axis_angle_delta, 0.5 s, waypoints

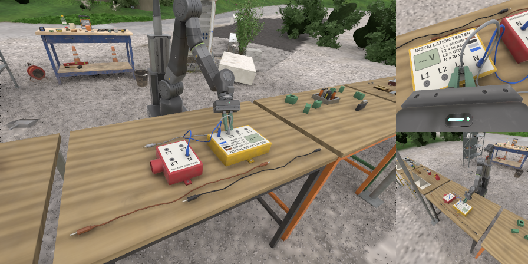R 568 87 81, 64 -17 -75, -26 -97 0, 11. Base. Camera 1109 -349 506, -73 39 -56, 43 90 6

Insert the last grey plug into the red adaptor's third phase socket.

position: -0.1 0.0 0.3; rotation: 0.78 0.47 0.41 0.2; gripper: 2.8
base: 0.0 0.0 0.0
